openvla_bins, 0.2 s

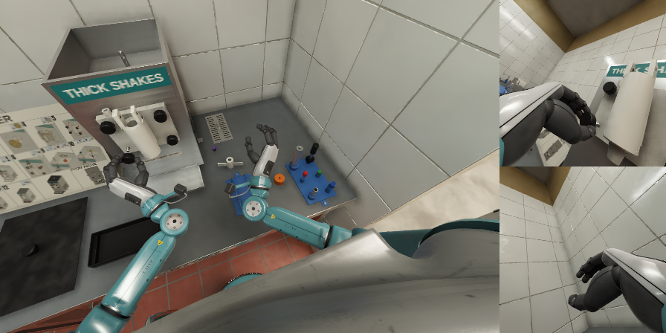R 16 -98 566, -35 -77 53, 72 -59 -38, 35, tips 15 22 125, 24 72 126, 7 72 125. L -336 -17 510, -34 -77 54, 81 5 58, 22, tips 15 -26 124, 24 -64 125, 6 -63 125. Base. Camera 1344, 0 -57 -82

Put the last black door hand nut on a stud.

128 128 128 128 128 128 94 128 128 128 128 128 128 128 128 128 126 124 130 128 128 128 20 128 128 128 128 128 128 128 128 128 128 128 128
